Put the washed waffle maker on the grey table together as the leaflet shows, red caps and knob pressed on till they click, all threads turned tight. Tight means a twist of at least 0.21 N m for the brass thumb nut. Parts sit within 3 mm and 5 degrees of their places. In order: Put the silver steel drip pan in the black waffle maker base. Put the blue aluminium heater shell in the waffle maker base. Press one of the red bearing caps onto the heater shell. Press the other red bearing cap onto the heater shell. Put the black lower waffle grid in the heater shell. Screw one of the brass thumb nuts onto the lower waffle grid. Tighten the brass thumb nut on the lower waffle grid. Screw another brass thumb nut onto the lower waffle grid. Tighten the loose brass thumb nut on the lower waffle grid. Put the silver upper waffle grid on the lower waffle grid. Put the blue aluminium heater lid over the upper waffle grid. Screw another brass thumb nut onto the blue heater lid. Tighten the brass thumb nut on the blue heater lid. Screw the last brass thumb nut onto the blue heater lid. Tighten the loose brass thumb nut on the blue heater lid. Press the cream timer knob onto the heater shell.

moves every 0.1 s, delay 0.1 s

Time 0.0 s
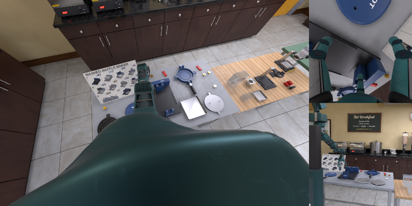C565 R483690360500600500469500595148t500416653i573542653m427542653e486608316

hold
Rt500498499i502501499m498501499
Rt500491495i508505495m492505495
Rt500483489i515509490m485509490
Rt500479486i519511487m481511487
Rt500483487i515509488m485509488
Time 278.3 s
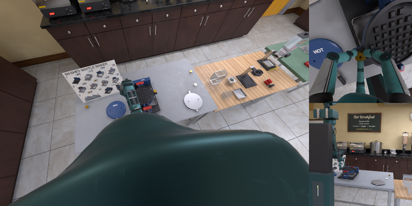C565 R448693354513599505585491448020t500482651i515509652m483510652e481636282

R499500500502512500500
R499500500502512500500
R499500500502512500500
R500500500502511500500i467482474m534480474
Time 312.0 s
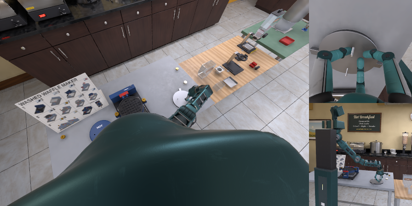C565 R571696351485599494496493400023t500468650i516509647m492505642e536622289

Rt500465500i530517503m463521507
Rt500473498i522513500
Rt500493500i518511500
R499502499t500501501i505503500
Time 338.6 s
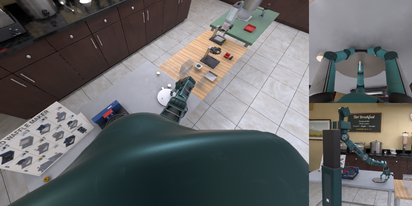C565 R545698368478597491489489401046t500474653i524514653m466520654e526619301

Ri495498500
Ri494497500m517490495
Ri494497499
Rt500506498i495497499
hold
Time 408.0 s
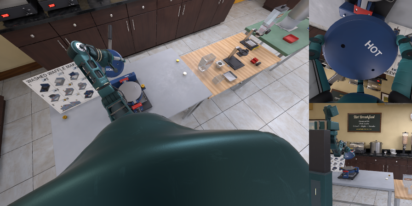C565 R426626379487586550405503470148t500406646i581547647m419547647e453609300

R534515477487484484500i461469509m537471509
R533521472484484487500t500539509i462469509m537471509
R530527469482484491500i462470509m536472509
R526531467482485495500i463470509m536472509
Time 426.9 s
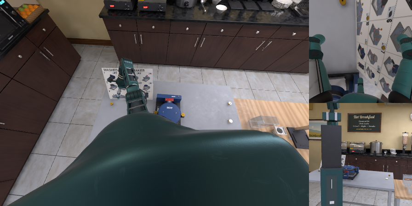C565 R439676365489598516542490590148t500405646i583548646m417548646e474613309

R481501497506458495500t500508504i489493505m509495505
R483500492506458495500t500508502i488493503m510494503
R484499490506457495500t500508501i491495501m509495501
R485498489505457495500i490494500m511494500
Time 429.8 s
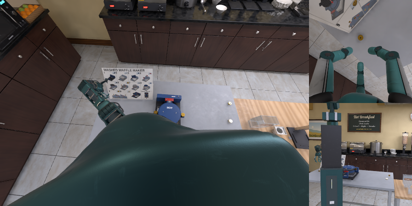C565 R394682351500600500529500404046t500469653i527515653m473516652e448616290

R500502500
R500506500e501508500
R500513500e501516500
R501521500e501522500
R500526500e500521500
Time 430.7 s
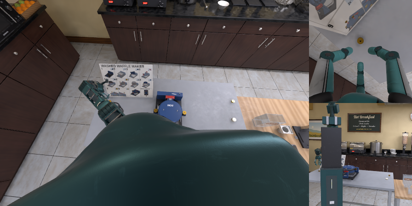C565 R394684350500600500528500404046t500469653i527515653m473516652e448615290

R500520500e501522500
R500522500e500522500
R500522500e500522500
R500521500e500522500
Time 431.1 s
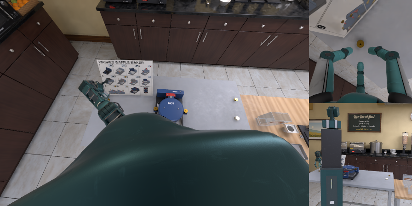C565 R394684350500600500528500404046t500469653i527515653m473516652e448615290

R500518500e501523499
R501512500e501520499
hold
hold
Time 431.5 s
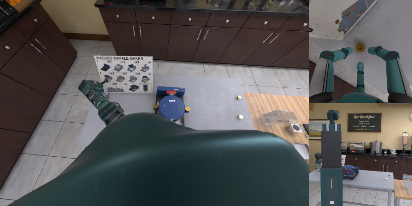C565 R394682350500600500528500404046t500469653i527515653m473516652e448616289

R500500500
hold
hold
hold
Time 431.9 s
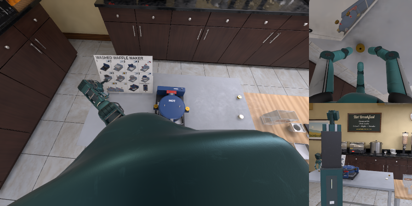C565 R394682351500600500528500404046t500469653i527515653m473516652e448616290

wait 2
R501496500500495500500
R501492501500489500500
R503494503500483500500
R503498504500479500500
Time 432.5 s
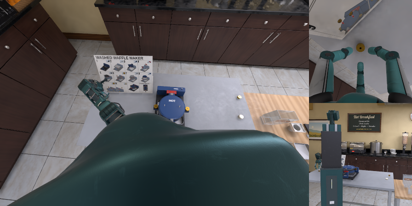C565 R395681351500600500536500407046t500469653i527515653m473516652e449617289

R503503502500481500500
R502505502500487500500
R501504501500493500500
hold
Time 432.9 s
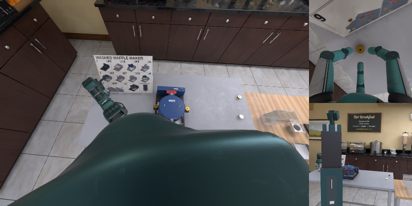C565 R396681352501600500558500419046t500469653i527515653m473516652e452618290

hold
hold
hold
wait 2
R500508499
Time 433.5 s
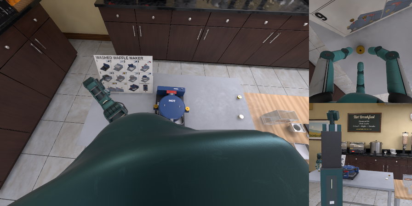C565 R396681352500600500560500420046t500469653i527515653m473516652e452618291

R500515499500501500500
R500517500
R500515500
R500513500
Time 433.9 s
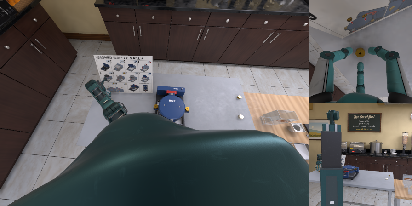C565 R396687352500600500559500419046t500469653i527515653m473516652e452618291

R500510500500500501500
hold
hold
R500500500
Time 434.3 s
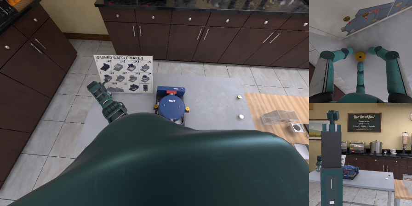C565 R396690352500600500559500419046t500469653i527515653m473516652e451617292

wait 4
Rt500506500i495497500m505497500
Rt500511500i490494500m510494500
Rt500512500i489494500m510494500
Ri493496500
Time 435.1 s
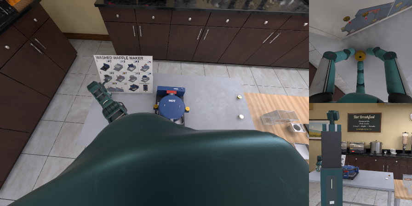C565 R396691352500600500559500419032t500476653i521512653m479512653e451617292

Rt500509497i488493495m511493495
Rt500519490i476486485m523486485
Rt500528483i466480473m534481474
R500499500t500524486i470483478m529483479
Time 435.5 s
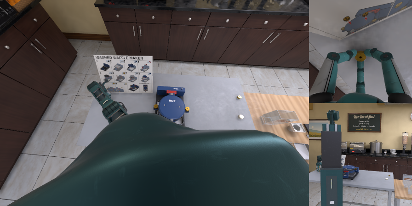C565 R396691352500600500559500419021t500481652i517510652m484510651e451617292

R500493500t500522488i472484481m527485482
R500488500i472484480
R500490500m527484481
hold
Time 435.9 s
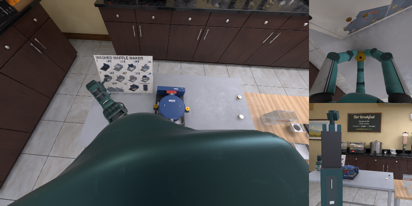C565 R396687352499600500559501419021t500482652i516509652m484509651e452618291

hold
hold
R500498500
R500493500e499492501
R500486500e499484501
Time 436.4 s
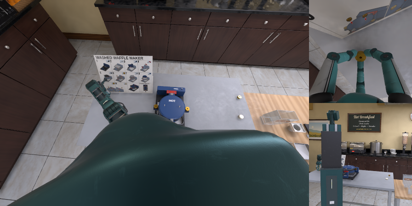C565 R396687352500600500559500419021t500482652i516509652m484509651e452618291

R500478500e500479500
R501474499e501479499
R500471500e501478499
R500475500e500478500
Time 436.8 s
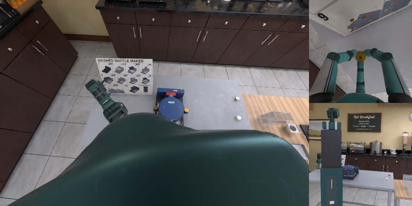C565 R396686352500600500559500419021t500482652i516509652m484509651e452618291

R500477500e500478500
R500479500e500478501
R500479500e499478501
R500478500e500478500
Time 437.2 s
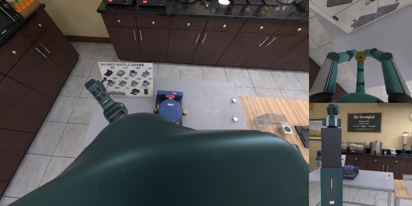C565 R396685352500600500559500419021t500482652i516509652m484509651e452618291

R500478500e500478500
R501480500e500478501
R500485500e499476501
R500492500e499484501
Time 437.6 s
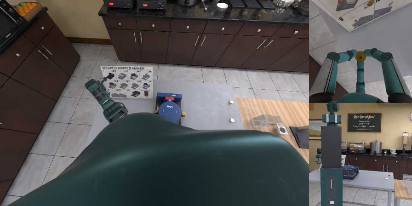C565 R396686352500600500559500419021t500482652i516509652m484509651e452618291

Re499495500
hold
hold
hold
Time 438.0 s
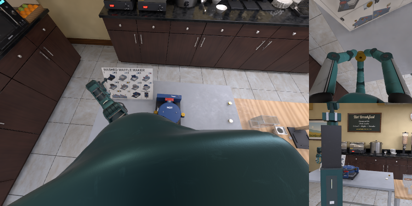C565 R396687352500600500559500419021t500482652i516509652m484509651e452618291

hold
B495500495
B485500482
B471501466
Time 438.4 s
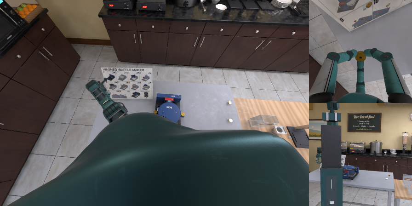C565 R396688351500600500559500419021t500482652i516509652m484509651e452618290

R503496497 B459502451
R504495496 B449503440
R504497497 B442503432
B439504429
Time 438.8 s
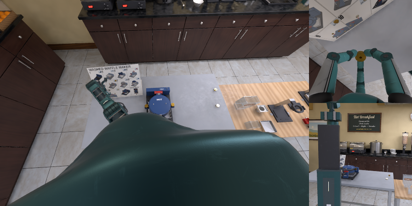C565 R396687352500600500559500419021t500482652i516509652m484509651e449618292

R499500500 B439504428
B444504434
B451503443
B461502456
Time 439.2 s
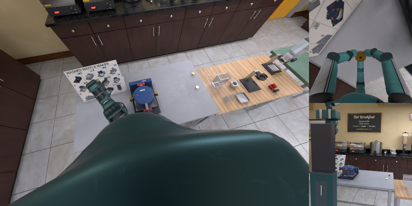C565 R396687352499600500559501419021t500482652i516509652m484509651e450618293

R498501501 B473501470
B488501486
R496502502
R497503503
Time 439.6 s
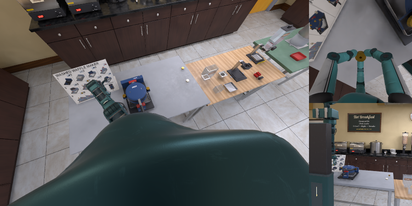C565 R396686353499600501559501419021t500482652i516509652m484509651e451618293

hold
hold
hold
hold
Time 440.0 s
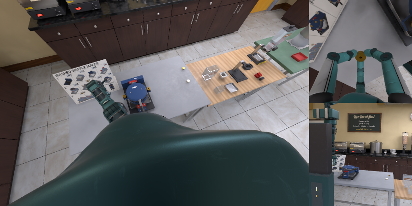C565 R396687351500600500559500419021t500482652i516509652m484509651e452618290

hold
Rt500522487m527485482
hold
hold
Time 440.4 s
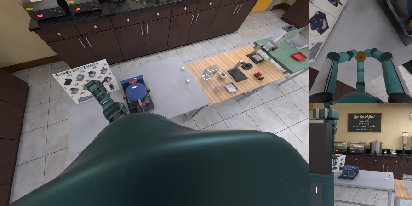C565 R396687352500600500559500419021t500482652i516509652m484509651e452618291

R510494501500502500500 B500500500
R521488504500505500500
R534486509500508500500
R544487512500511500500t500524486i470483478m529484480
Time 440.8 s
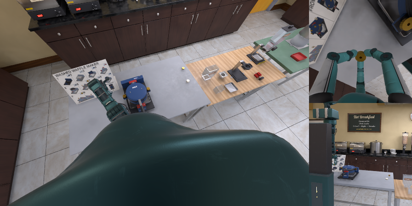C565 R402684353500600500555501417020t500482651i516509652m484509651e455621290

R550488513500512500500t500527484i467481474m532482476
R552488513500513500500t500529481i464479469m535480472
R552488513499513499500t500531480i462478467m537480470
R553489513499513499500
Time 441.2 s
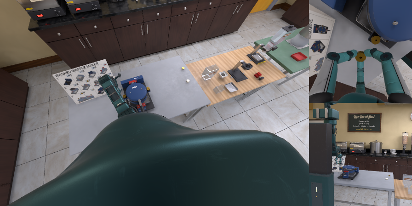C565 R422679359499600501539501408020t500482651i516509651m484509651e466628288

R553490513500513499500
R553490514500513499500
R553491514500513499500
R552491514500513500500t500528482i465480471m535481473
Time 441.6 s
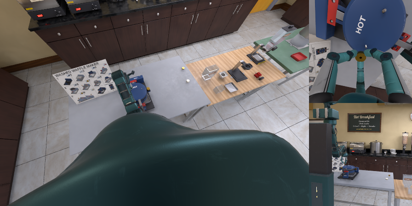C565 R445674365500600500521500402020t500482651i516509651m484509651e475631289

R551493513499513500500t500523486i470483478m529484480
R548494512499512499500t500522488i472484480m527485482
R537496509500509499500m527485482
R525498506500506499500m527485482
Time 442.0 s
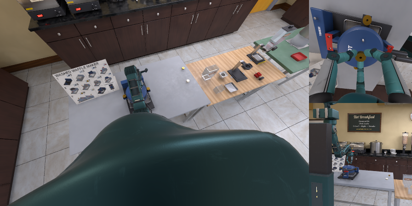C565 R466672371500600500503500400020t500482651i516509652m484509651e483631291

R512500503
R503500501
hold
hold
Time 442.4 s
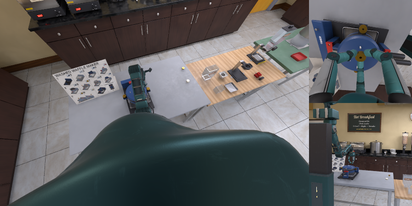C565 R470672372500600500500500400020t500482651i516509652m484509651e485631292

hold
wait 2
R500510500501500500500
R501519500502500501500
R501520499
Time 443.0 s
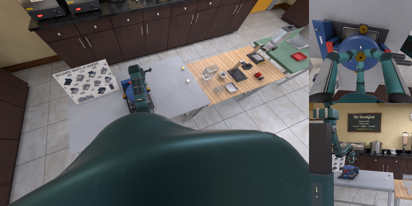C565 R470673372500600500500500400020t500482651i516509652m484509651e485631292

R500515500
R500510500
R500508500
hold
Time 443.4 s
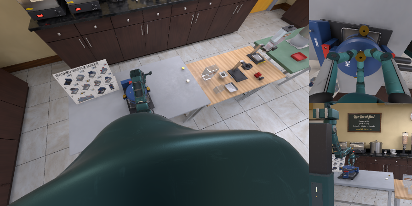C565 R470680372499600501500501400020t500482651i516509652m484509651e486633290

R500502500
Rt500525485i468482476m531483478
Rt500528483i465480472m534482474
Rt500531480i462479467m537480470
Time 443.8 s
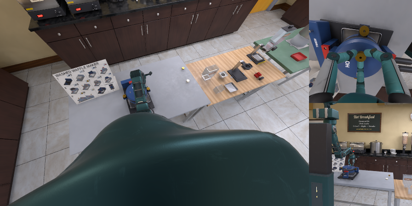C565 R470681372499600502500502400020t500482651i516509652m484509651e486633290

Rm537480470
R499501500m537480470
R498501500i463479468m537480470
R498501499
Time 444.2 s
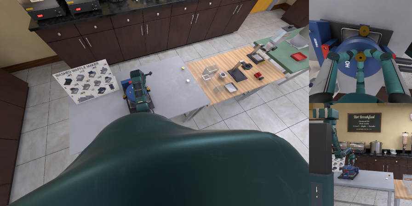C565 R470681372499600501500501400020t500482651i516509651m484509651e486633290

Rt500526484i467482475m532483477
R500500499t500522488i472484480m527486482
R501500499m527486482
R502500499m527486482
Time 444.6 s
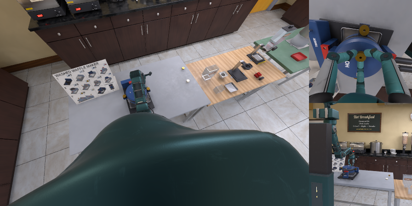C565 R470681371499600501500501400020t500482651i516509651m484509651e486633290

Rm528486482
R502500500m528486482
Rm528486482
R502499501m528486482
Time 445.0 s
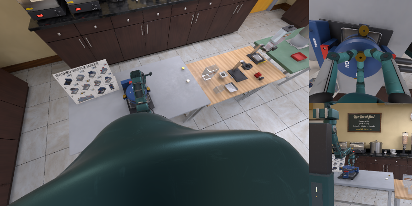C565 R471681371499600501500501400020t500482651i516509651m484510651e486633289

R502499502t500525485i468482476m531484478
Rt500528483i465481472m534482474
R501500502t500531480i463479468m537480470
R500500502m537480470
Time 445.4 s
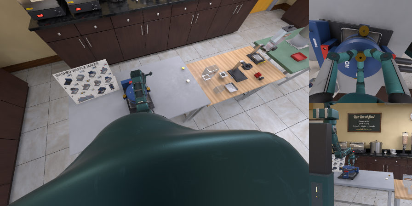C565 R471681372499600501500501400020t500482651i516509651m484509651e486633290

R500499502i463479468m537480470
R499499502m537480470
hold
R499499501
R499499500
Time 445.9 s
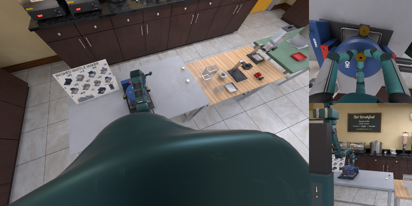C565 R470681372499600501500501400020t500482651i516509651m484509651e486632290

hold
R501500500t500526485i467482475m532483477
Rt500522488i472485480m528486482
Ri472485480m528486482
Ri472485480m528486482
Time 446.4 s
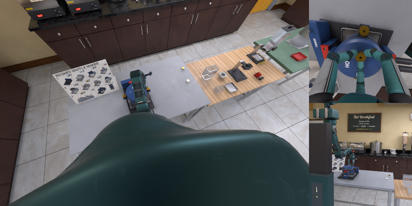C565 R470681372499600501500501400020t500482651i516509651m484510651e486633290

Ri472485480m528486482
Ri472485480m528486482
Ri472485480m528486482
R501501500i472485480m528486482
R501503500i472485480m528486482
R501504500i472485480m528486482
R501504501499502499500i472485480m528486482
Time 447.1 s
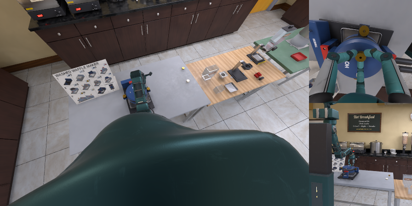C565 R470682372499600501500501400020t500482651i516509651m484510651e486633290

R501502501499508499500i472485480m528486482
R501500501500517500500t500524486i470484478m530485479
R501500500499533501500t500526484i467482474m533483476
R501500500498548501500t500529481i464480470m536481471
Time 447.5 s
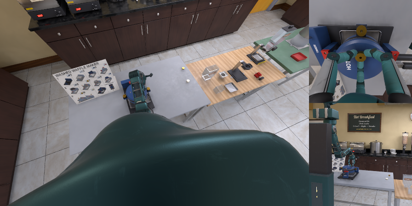C565 R471682372499600500482500402020t500482651i516509651m483510651e485632291

R502500500497555502500t500526484i467482474m533483476
R502500500496556503500t500529481i464480470m536481471
R502500500496556504500t500530481i463479468m538480469
R501500499497556504500i462479468m538480469
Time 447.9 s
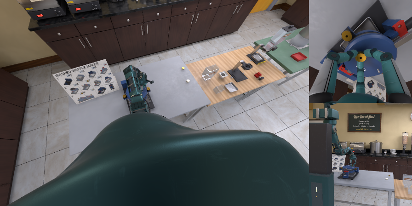C565 R471683372494600497418494444020t500483651i516509651m483510651e480625299

R501500499499556504500i462479468m538480469
R501500499500556503500i462479468m538480469
R500500499500555503500i462479468m538480469
R500500499500556502500i462479467m538480468
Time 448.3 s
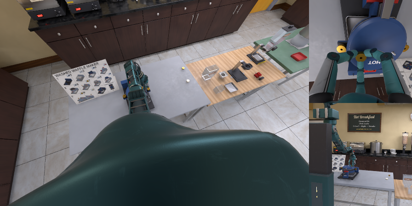C565 R471683371490599504403489522020t500483651i516509651m483510651e478615309

R500500499500556502500i462479467m538480468
R499500499501556502500i462479467m538480468
R499500499501556502500i462479467m538480468
R499500500501556502500i462480467m538480468
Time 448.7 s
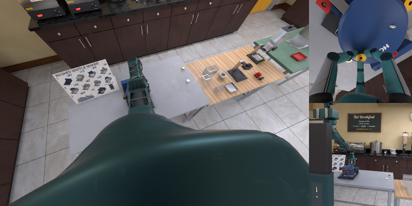C565 R471683371495599512449487585020t500483651i516509651m483510651e479604317

R499500500500556501500i462480467m538480468
R499500501500556501500t500529482i462480467m538480469
R499500501500556502500i461480467m538480468
R499500502501556502500i461480467m538480468
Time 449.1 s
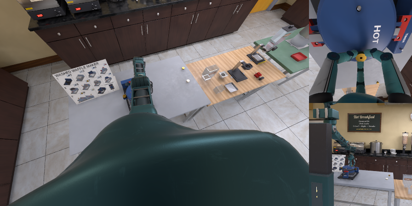C565 R470683371505599512528488595020t500483651i516509651m483510651e483602319

R500500502501556502500i461480467m538480468
R500500503501557502500i461480467m538480469
R500500503501557501500i461480467m538481469
R500500502502556501500i462480467m538481468
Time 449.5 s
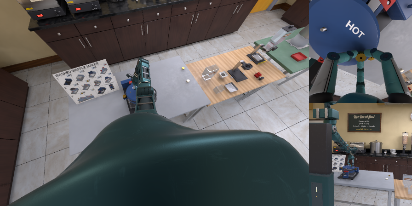C565 R470683371510599504589489545020t500483651i516509651m484510651e488613313

R501500502502556501500i462480467m538481468
R501500502502556500500t500529482i461480467m538481468
R501500502502557500500i461480467m538481468
R501500502502557500500i462480467m538481468
